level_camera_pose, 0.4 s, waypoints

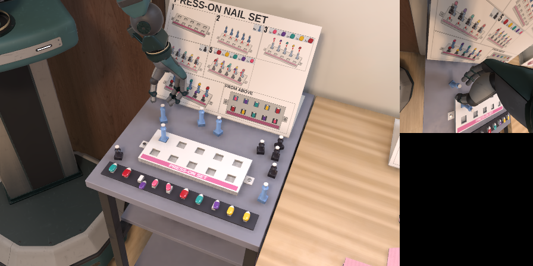R -82 756 858, -31 91 -29, 86 40 33, 33, tips 15 23 124, 23 71 125, 6 71 125. Base. Camera 828, 2 72 70, 100 -2 0
R479689465469591471586540533033t500500500i500500500m500500500 B500500500

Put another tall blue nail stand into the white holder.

R480690465469591471586540533034m500500501
